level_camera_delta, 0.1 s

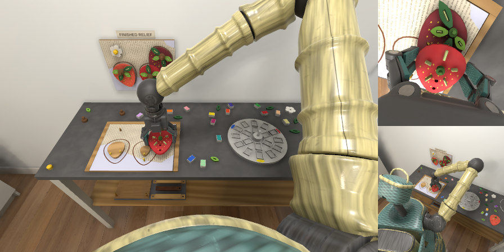R -117 555 462, 1 100 1, 100 -2 9, 99. Base. Head -22 46. Camera 611, 0 72 69, 100 0 0

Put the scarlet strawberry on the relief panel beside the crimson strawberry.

R487505495499499501490 B500500500 E500500
